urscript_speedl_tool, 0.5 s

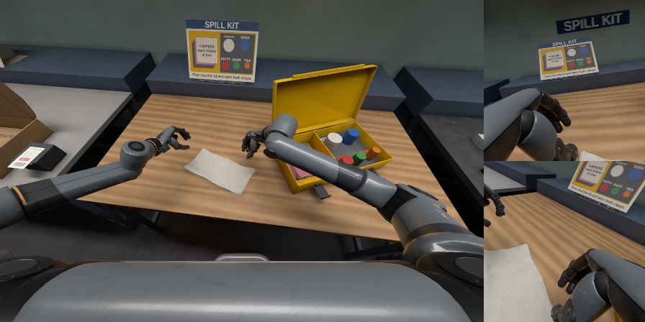R 22 533 416, -34 91 -22, -22 15 96, 27, tips 17 25 123, 25 69 125, 6 68 124, -13 40 67. L -237 519 463, 49 81 31, 13 28 -95, 28, tips 17 -24 123, 25 -68 124, 6 -69 124, -13 -40 66. Base. Head 0 55. Camera 656, 0 82 57, 100 0 0

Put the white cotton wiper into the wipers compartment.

speedl(in_tool([0.019, 0.004, -0.033, 0.03, -0.03, -0.22]), a=5) # right
rq_move(183) # right
set_thumb([0.000, 0.000, 0.000]) # right
set_index([0.000, 0.000, 0.000]) # right
set_middle([0.000, 0.000, 0.000]) # right
set_ring([0.000, 0.000, 0.000]) # right
speedl(in_tool([0.012, 0.024, -0.043, 0.20, 0.01, -0.35]), a=5) # left
rq_move(182) # left
set_thumb([0.000, 0.000, 0.000]) # left
set_index([0.000, 0.000, 0.000]) # left
set_middle([0.000, 0.000, 0.000]) # left
set_ring([0.000, 0.000, 0.000]) # left
set_base([0.000, 0.000, 0.000])
set_head([0.00, 0.00])
